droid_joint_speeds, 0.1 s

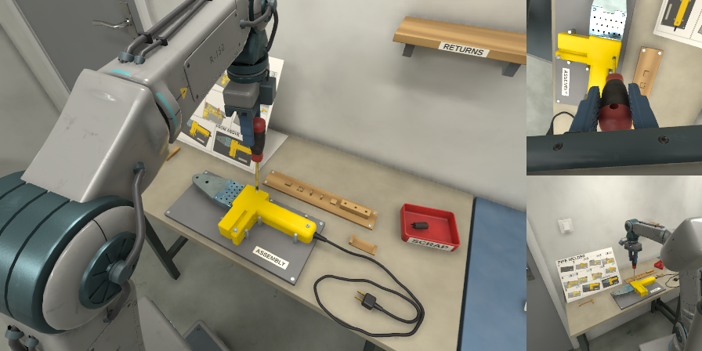R joints 15 11 37 77 -6 94 84, 487 116 220, 0 0 -100, 89 45 0, 31. Torso joints 253. Camera 192 -193 567, 49 46 -74, 67 -74 -3

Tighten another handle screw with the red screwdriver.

[-0.21, -0.08, -0.32, 0.05, 0.08, -0.10, 2.12, 0.80, 0.000]
